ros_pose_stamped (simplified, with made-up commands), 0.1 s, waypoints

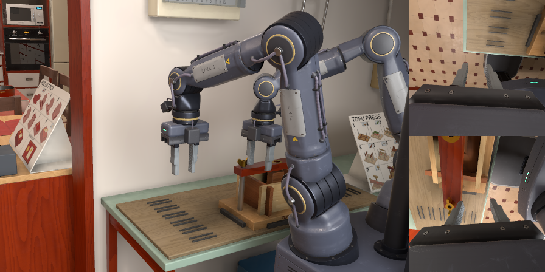R 355 113 1004, 0 0 -100, -98 -21 0, 55. L 333 377 1033, 0 0 -100, -1 -100 0, 37. Base. Camera -591 919 1402, 81 -53 -25, -53 -84 5
right_pose: {position: {x: 0.3545, y: 0.1128, z: 1.0044}, orientation: {x: -0.777, y: 0.630, z: -0.002, w: 0.000}}
right_gripper: {position: 0.0546}
left_pose: {position: {x: 0.3335, y: 0.3767, z: 1.0330}, orientation: {x: 1.000, y: -0.004, z: 0.001, w: 0.001}}
left_gripper: {position: 0.0366}
base: {forward: 0.0000, left: 0.0000, turn_left: 0.000}

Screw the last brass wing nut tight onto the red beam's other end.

right_pose: {position: {x: 0.3589, y: 0.1235, z: 1.0038}, orientation: {x: -0.813, y: 0.582, z: 0.000, w: -0.001}}
left_pose: {position: {x: 0.3334, y: 0.3761, z: 1.0332}, orientation: {x: 1.000, y: -0.008, z: 0.002, w: 0.000}}
base: {forward: 0.0001, left: 0.0003, turn_left: 0.000}
